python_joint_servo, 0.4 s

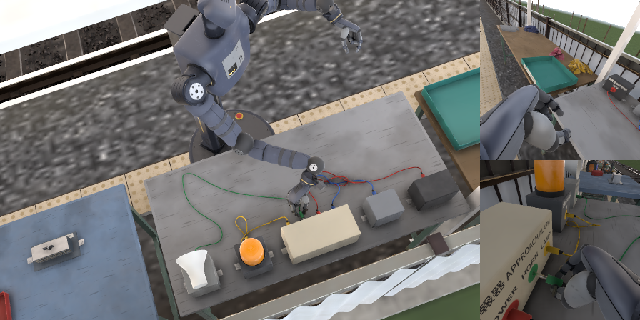R joints 36 0 -14 61 -41 -105 143, 623 -324 41, 43 -34 -83, -62 -78 0, 2, tips 15 35 123, 16 59 125, 6 45 63, -10 43 56, -22 42 51. L joints -15 45 31 130 56 -65 65, 477 345 263, 44 -60 -67, -81 -58 0, 13, tips 15 -27 124, 15 -67 125, 7 -44 74, -10 -40 66, -21 -39 60. Torso joints 779. Base. Camera 867 -868 1930, -29 30 -91, 84 54 -9
right.servo_j([0.635, -0.005, -0.241, 1.059, -0.716, -1.826, 2.495])
right.gripper.move(0.002)
right.move_thumb(0.015, 0.035, 0.123)
right.move_index(0.016, 0.059, 0.125)
right.move_middle(0.006, 0.045, 0.063)
right.move_ring(-0.010, 0.043, 0.056)
right.move_little(-0.022, 0.042, 0.051)
left.servo_j([-0.258, 0.784, 0.541, 2.276, 0.974, -1.126, 1.135])
left.gripper.move(0.013)
left.move_thumb(0.015, -0.027, 0.124)
left.move_index(0.015, -0.067, 0.125)
left.move_middle(0.007, -0.044, 0.074)
left.move_ring(-0.010, -0.040, 0.066)
left.move_little(-0.021, -0.039, 0.060)
torso.move(0.779)
base.move(0.000, 0.000, 0.000)

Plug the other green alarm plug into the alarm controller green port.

right.servo_j([0.710, -0.007, -0.188, 1.006, -0.649, -1.893, 2.369])
right.gripper.move(0.000)
right.move_thumb(0.017, 0.051, 0.117)
right.move_index(0.019, 0.043, 0.119)
right.move_little(-0.021, 0.041, 0.051)
left.move_thumb(0.015, -0.028, 0.124)
left.move_middle(0.006, -0.044, 0.074)
left.move_ring(-0.010, -0.040, 0.065)
